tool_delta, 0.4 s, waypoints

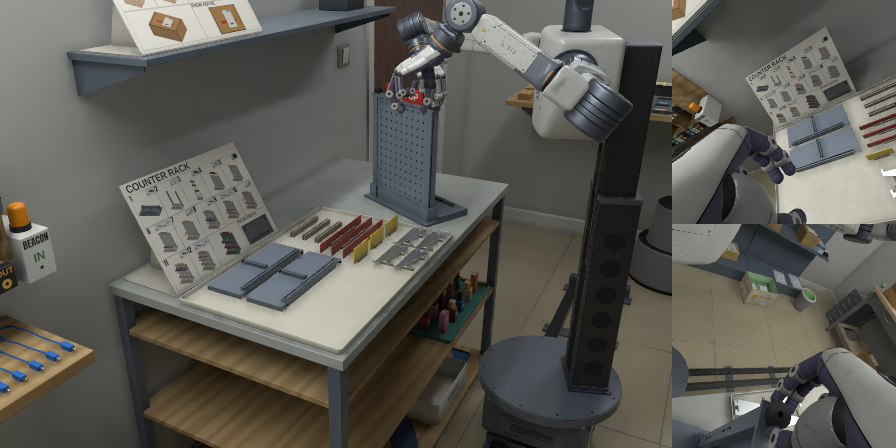R 267 423 1813, 0 100 1, 38 1 -92, 17, tips 14 30 124, 24 64 125, 6 62 125, -10 40 63, -22 39 56. L 162 334 1398, 0 100 0, 97 0 -25, 33, tips 15 -23 125, 24 -70 125, 6 -71 125, -10 -40 66, -21 -39 59. Base. Camera 791, -1 40 92, 100 2 0

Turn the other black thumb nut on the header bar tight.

R502502500499500594485t504520493i498489497m500491496r500500496l501501497 L499501500500500500501t500500500i500500501m500500500r499500500l501500500 B500500500
